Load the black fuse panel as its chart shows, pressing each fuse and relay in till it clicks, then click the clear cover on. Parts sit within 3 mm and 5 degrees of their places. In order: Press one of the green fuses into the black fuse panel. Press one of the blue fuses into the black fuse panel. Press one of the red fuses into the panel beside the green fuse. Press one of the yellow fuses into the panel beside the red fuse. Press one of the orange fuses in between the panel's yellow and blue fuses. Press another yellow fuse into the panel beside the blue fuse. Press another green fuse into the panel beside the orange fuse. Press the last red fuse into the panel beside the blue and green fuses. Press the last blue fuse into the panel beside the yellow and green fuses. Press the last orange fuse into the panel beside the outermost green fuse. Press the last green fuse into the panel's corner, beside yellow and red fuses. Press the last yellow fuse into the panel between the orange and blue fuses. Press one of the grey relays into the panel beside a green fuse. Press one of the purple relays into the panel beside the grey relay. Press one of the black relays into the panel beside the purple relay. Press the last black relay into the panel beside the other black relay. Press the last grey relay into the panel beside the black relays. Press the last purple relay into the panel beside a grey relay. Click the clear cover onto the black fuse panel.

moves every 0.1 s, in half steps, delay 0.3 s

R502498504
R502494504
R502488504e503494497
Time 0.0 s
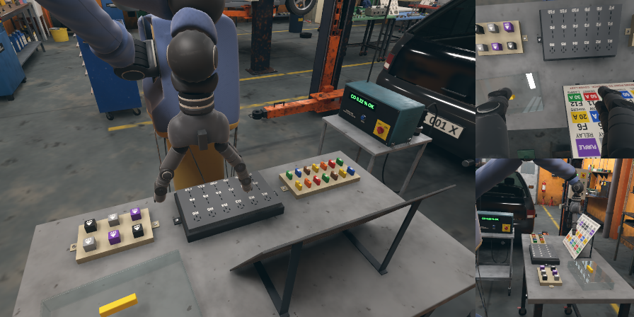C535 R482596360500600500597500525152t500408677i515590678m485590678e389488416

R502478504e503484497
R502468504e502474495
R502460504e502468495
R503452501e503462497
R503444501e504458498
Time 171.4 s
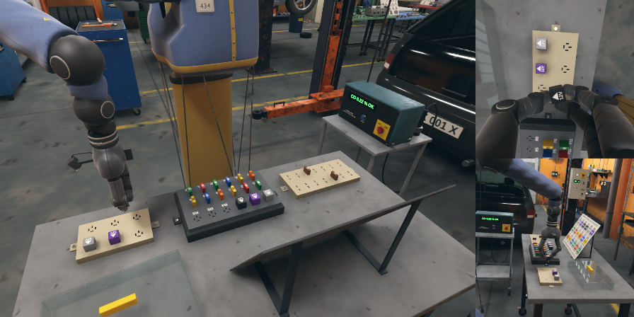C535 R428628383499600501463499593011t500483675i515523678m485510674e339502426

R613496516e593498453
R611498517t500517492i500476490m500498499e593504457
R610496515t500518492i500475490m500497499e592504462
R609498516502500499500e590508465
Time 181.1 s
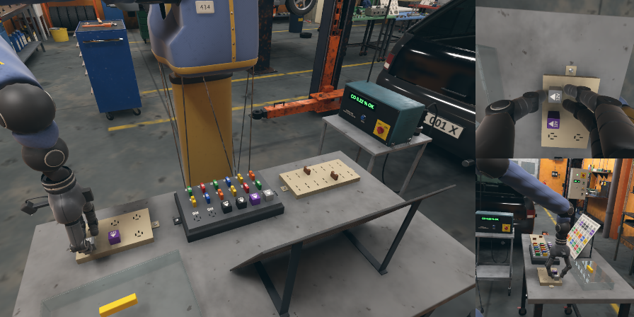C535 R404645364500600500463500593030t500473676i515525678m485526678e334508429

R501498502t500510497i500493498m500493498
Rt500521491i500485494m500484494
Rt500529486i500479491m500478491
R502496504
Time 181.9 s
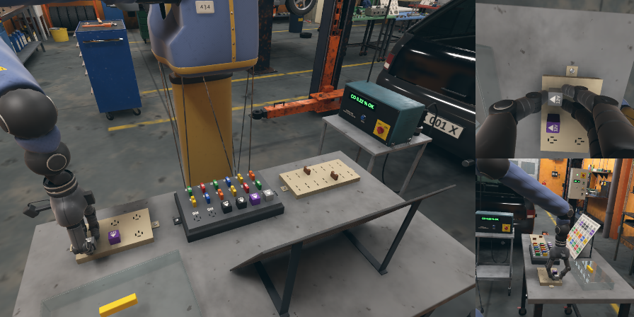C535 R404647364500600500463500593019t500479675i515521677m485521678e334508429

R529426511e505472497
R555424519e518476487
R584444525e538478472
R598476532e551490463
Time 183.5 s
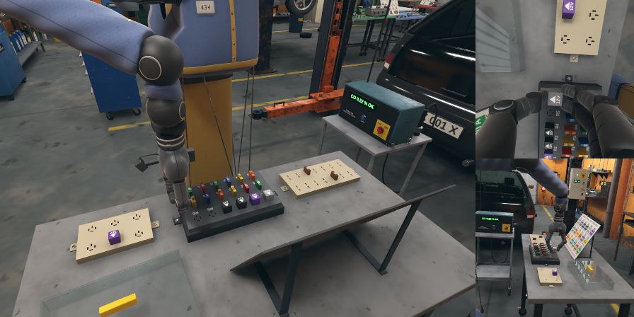C535 R465628382499600501463498593019t500479675i515521677m485521678e371500409

R529518511
R511520504
R501516502
R501508502
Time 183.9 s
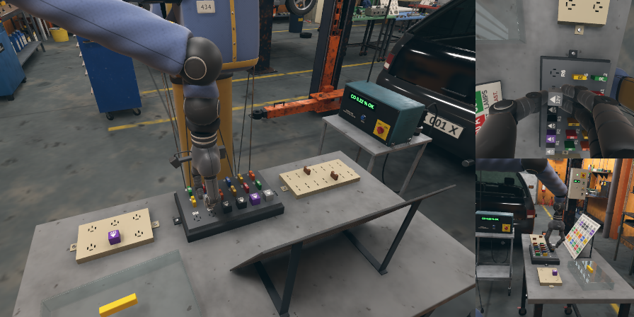C535 R481630387499600502463497593019t500479675i515521677m485521678e385501404

R502500504
R502498504
hold
hold
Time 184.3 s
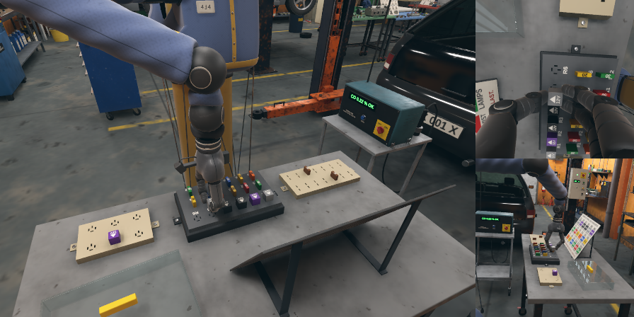C535 R482634387499600502463497593019t500479675i515521677m485521678e387503403

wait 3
R499506503
R498512501499500503500t500527488
R498512501
R501508502
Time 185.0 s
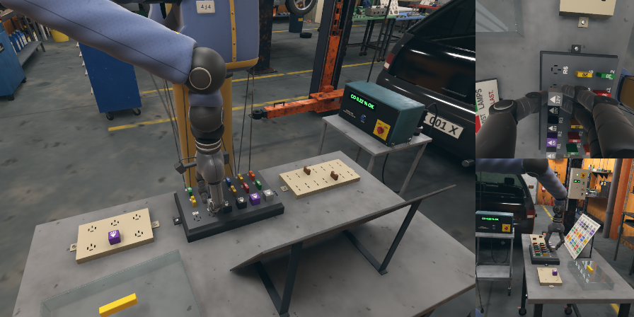C535 R482634388499600502463498593019t500479675i515521677m485521678e387504403

R499510503
R500510504e508506498
R502506504
hold
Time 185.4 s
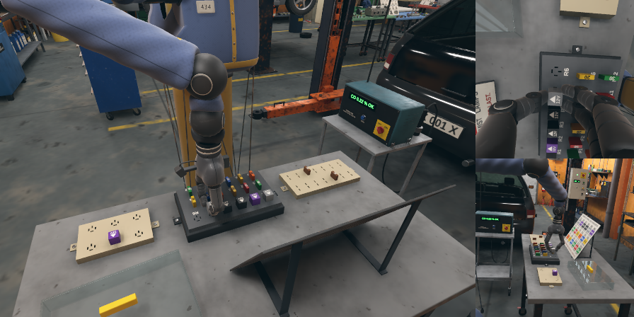C535 R482637387498600502463497593019t500479676i515521677m485521678e388505403

hold
hold
R499506503
R499514503
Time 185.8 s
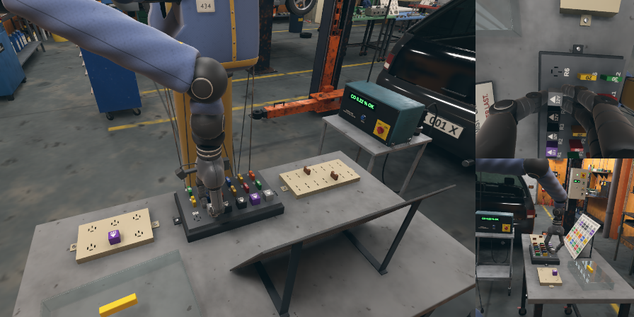C535 R482638387498600502463497593019t500479676i515521677m485521678e389505403

R501520502
R501520502
R499520503
hold
hold
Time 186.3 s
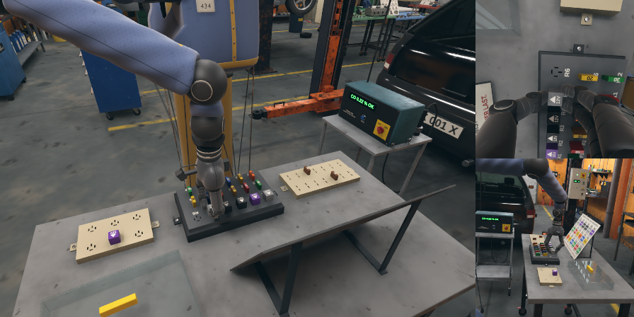C535 R482640387498600502463497593019t500479675i515521677m485521678e389506403

R501506502t500514494i500489496m500488496
R501500502t500501500i500499500m500499500
R501498502t500499500i500501500m500501500
R499496503t500497500i500502500m500502500
R500494504t500496500i500503500m500503500
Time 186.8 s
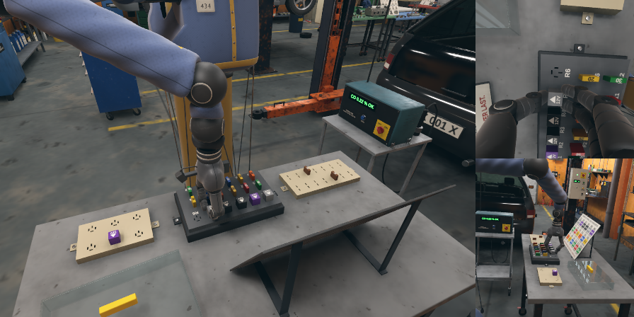C535 R482641387498600502463497593019t500479675i515521677m485521678e389507403

R502490504
R502480504m500502500
R498470501t500500501i500499500m500499500
R486460498i500499500m500499500
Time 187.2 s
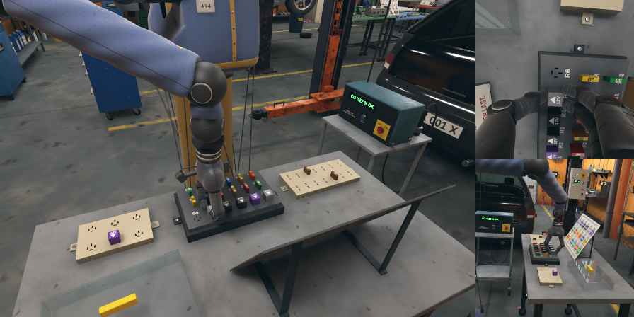C535 R482640387498600502463497593026t500476676i515524678m485524678e389507403

R466456494t500500501
R437466487t500499500i500501500e439480520
R411482479e424488526
R396492475500498500500m500501500e409494533
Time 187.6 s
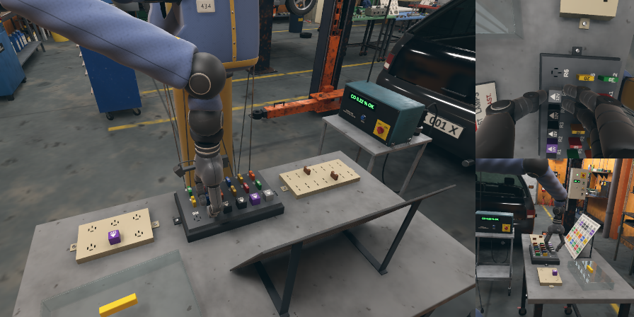C535 R481635387498600502463498593028t500474676i515525678m485525678e386504403

R395494473e410500535
R400496474498500501500e419504535
R398498474e423502538
R399498476498500501500e422506541
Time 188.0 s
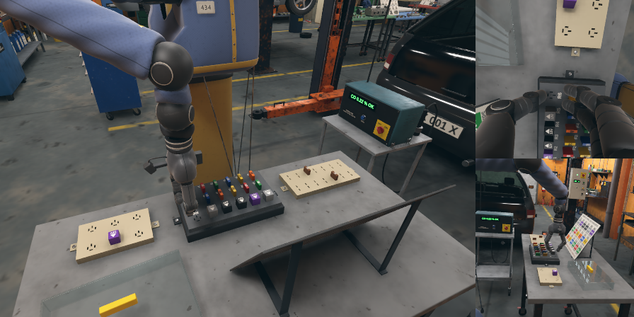C535 R463631382499600502463498593029t500473677i515525678m485525678e370500409

R398496474497500499500e423506542
R403500476e434508539
R411508479e447510533
R431514484
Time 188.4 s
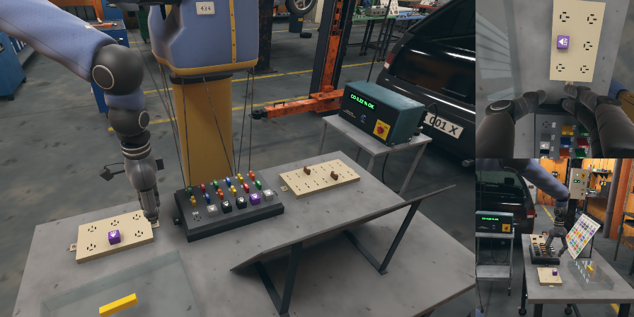C535 R442631376499600501463499593030t500473677i515525678m485526678e353501417

R450516488
R472522496498500501500
R487520500
R496514502
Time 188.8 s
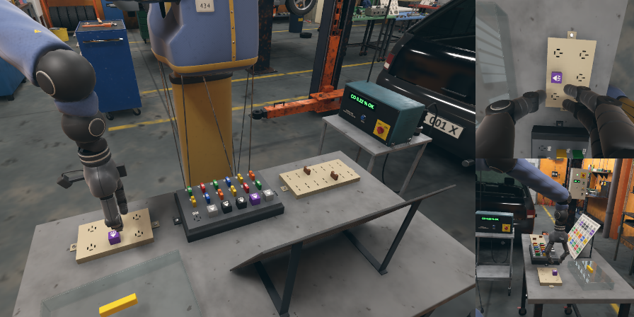C535 R423632371500600500463500593030t500473677i515525678m485526678e340502424

R501506502
R501502502
hold
hold
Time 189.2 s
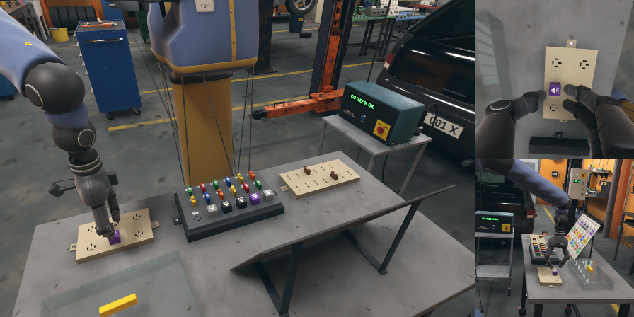C535 R418637370500600500463500593030t500473677i515525678m485526678e338504426

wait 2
R502506504
R502518504
R502526504
R501528502
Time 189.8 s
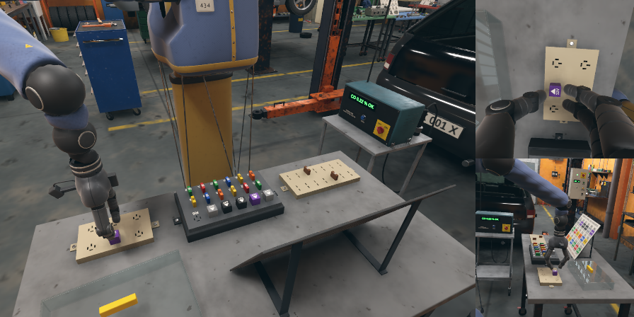C535 R418638370500600500463500593030t500473677i515525678m485526678e339505426

R502524504
R500518504t500504500i500497500m500496500
R500508504t500505500i500496500m500495500
R501502502t500505500i500496500
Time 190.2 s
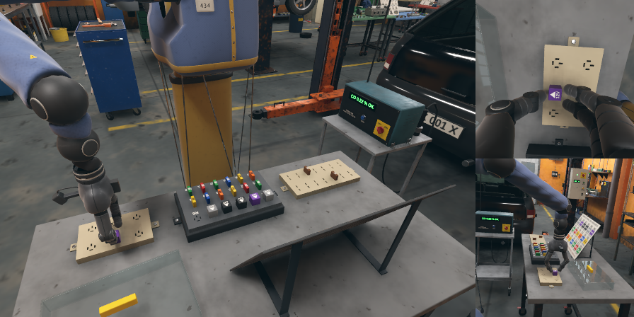C535 R418643370500600500463500593030t500473677i515525678m485526678e340507424

Rt500501500i500496500m500500501
Rt500505498i500497499m500496499
Rt500516494i500488496m500487495
Rt500526488i500481492m500478491
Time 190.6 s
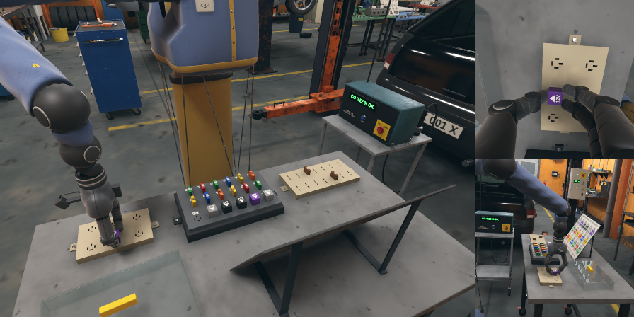C535 R418646370500600500463500593023t500477677i515523678m485523678e340508424

Rt500528486i500478491m500477490
R502490504m500477491
R502478504
R502458504t500527488
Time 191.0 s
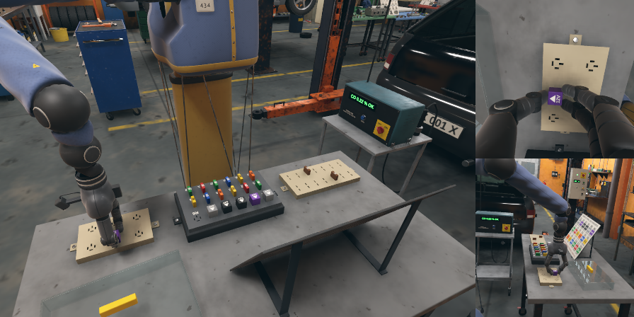C535 R418647370500600500463500593020t500479676i515521677m485521678e340509424

R506440504e497474503
R528426509e507470497
R553426515503500501500e522474485
R580446520e544482471
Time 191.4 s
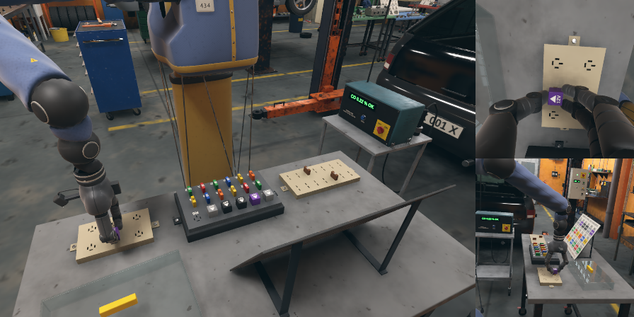C535 R418643370500600500463500593019t500480675i515521677m485521678e339507425

R597470524e563486460
R603490527
R603494527
R604496529502500499500
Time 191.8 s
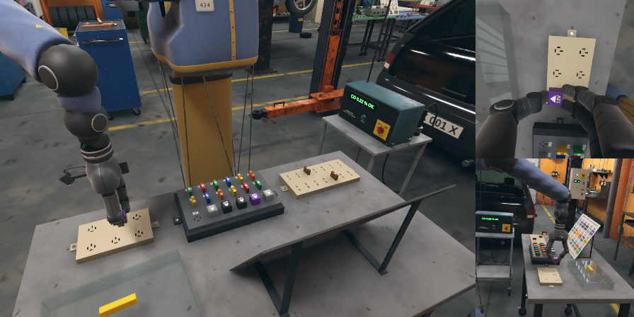C535 R428629372500600500463500593019t500480676i515521677m485521678e343501423

R602498530e581502460
R598498527502500499500
R589500525
R571506520
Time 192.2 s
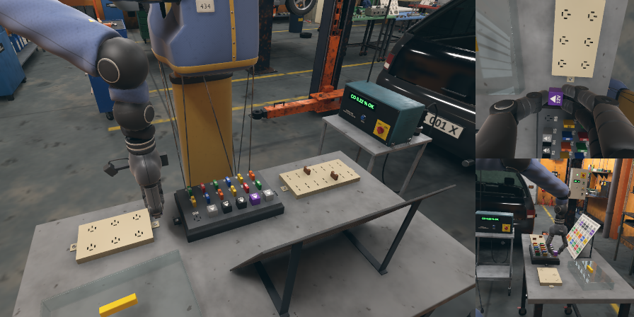C535 R450628378499600501463499593019t500480676i515521677m485521678e358500414

R551514516
R531518510500500500500
R511520504
R502516504
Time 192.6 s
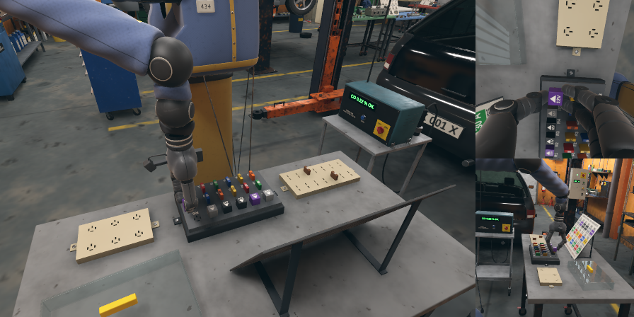C535 R468629383499600502463498593019t500480676i515521677m485521678e374501407

R500508504
R502500504
hold
hold
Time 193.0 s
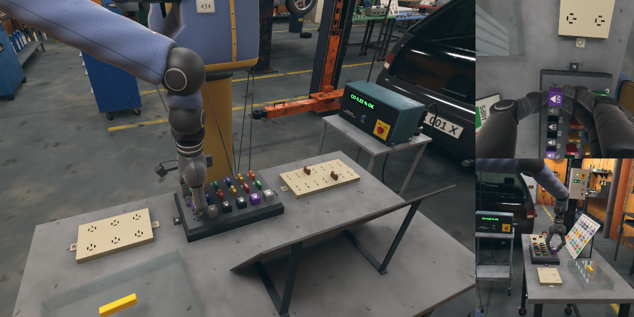C535 R472634383499600502463498593019t500480676i515521677m485521678e378504406

hold
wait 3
R501504502501498502500
R500510500501496502500
R500512500e512504497
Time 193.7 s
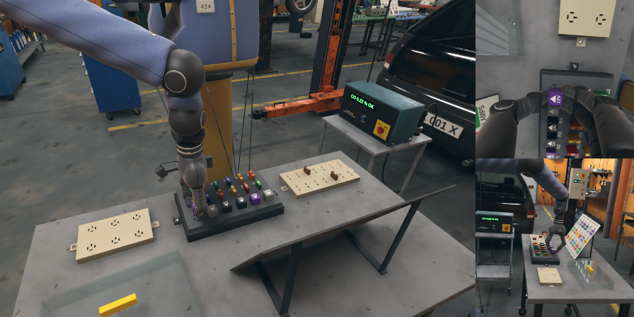C535 R472634384499600502463498593019t500480676i515521677m485521678e378504406

R500508500
R501508502
R500510504
R500506504
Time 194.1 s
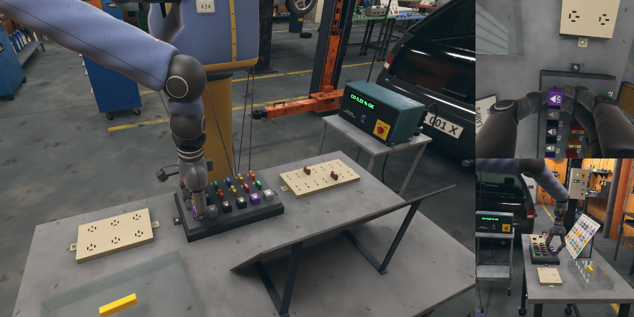C535 R472636383498600503461497592019t500480676i515521677m485521678e379504405

hold
hold
R501508502
R501514502
R502518504
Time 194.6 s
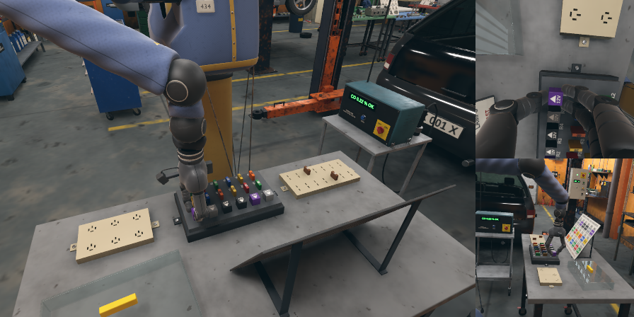C535 R472638383498600502461497592019t500480676i515521677m485521678e380505405

R500522504
hold
hold
R502512504
